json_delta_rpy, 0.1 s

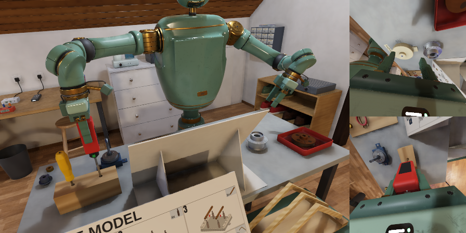R 460 -562 230, 0 0 -100, 100 -1 0, 42. L 406 219 159, -23 -41 -88, 87 -49 1, 65. Base. Camera 1035 -496 516, -85 31 -43, 38 92 -6

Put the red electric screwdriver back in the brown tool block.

{"right": {"position": {"x": 0.1, "y": 0.5, "z": -2.6}, "grip": 0.29}}
